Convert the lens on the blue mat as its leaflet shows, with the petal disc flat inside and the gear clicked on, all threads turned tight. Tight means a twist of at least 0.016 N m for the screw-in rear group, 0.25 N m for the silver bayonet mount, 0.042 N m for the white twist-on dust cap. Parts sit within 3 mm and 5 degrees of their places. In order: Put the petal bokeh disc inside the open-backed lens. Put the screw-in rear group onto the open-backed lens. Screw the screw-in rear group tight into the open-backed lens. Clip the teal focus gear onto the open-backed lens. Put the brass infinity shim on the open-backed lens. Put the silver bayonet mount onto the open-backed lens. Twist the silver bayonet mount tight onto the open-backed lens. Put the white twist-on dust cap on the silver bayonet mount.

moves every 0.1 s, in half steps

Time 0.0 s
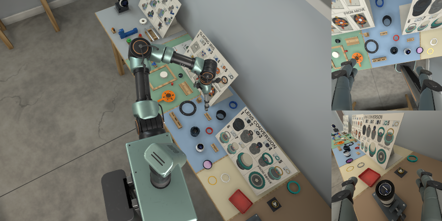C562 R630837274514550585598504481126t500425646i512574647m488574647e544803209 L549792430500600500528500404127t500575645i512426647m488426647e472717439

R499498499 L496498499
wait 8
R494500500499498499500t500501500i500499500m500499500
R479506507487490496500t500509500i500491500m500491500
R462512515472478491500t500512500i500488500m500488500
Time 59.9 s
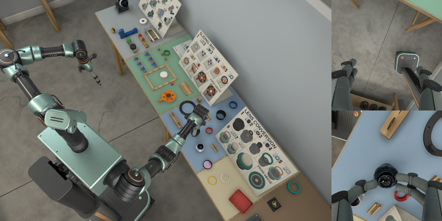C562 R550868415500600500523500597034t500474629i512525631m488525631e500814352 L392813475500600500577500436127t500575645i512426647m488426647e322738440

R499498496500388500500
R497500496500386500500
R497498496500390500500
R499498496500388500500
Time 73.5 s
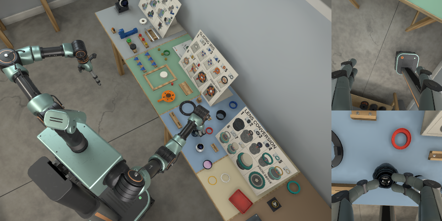C562 R550868414500600500559500419023t500477629i512517631m488516631e500814352 L391813474500600500577500436127t500575645i512426647m488426647e322737440

R502502498500514500500
R502502498500528500500
R500502498500532500500
R500502498500530500500
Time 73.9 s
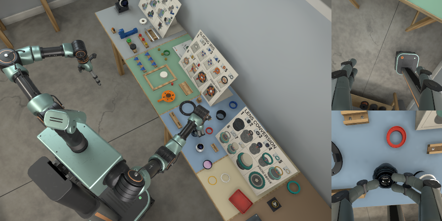C562 R550868414500600500544500410023t500477629i512517631m488516631e500814352 L391813474500600500577500436127t500575645i512426647m488426647e322737440

R502502498500520500500
hold
hold
hold
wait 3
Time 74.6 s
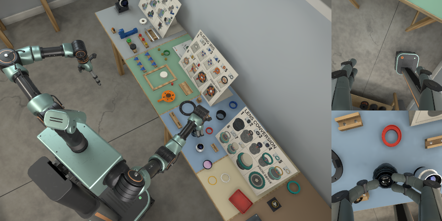C562 R550868414500600500536500407023t500477629i512517631m488516631e500814352 L391813474500600500577500436127t500575645i512426647m488426647e322737440

R502502498500514500500
R502502498500528500500
R502502498500532500500
R501502496500530500500
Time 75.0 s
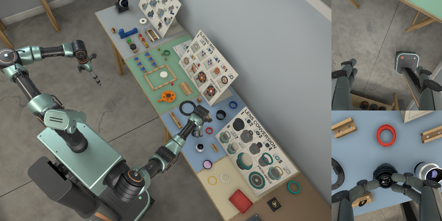C562 R550868414500600500519500402023t500477629i512517631m488516631e500814352 L391813475500600500577500436127t500575645i512426647m488426647e322737440

R501502496500520500500
hold
hold
hold
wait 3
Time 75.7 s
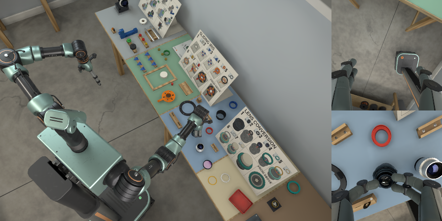C562 R550868414500600500510500401023t500477629i512517631m488516631e500814352 L392813475500600500577500436127t500575645i512426647m488426647e322738440

R501502496500514500500
R501502496500528500500
R501502496500534500500
R501502496500532500500
